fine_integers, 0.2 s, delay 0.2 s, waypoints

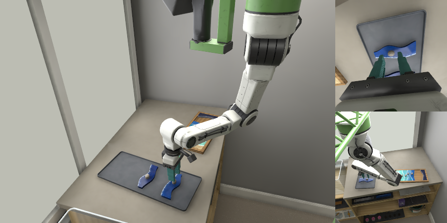R 573 150 63, 0 0 -100, -14 99 0, 37. Base. Camera 145 760 802, 51 -70 -50, -82 -57 -4
57270,15045,6307,2198,-31316,23,3655,0,0,0

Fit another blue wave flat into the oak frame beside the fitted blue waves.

57297,15052,5318,2324,-31305,86,3655,27,7,0
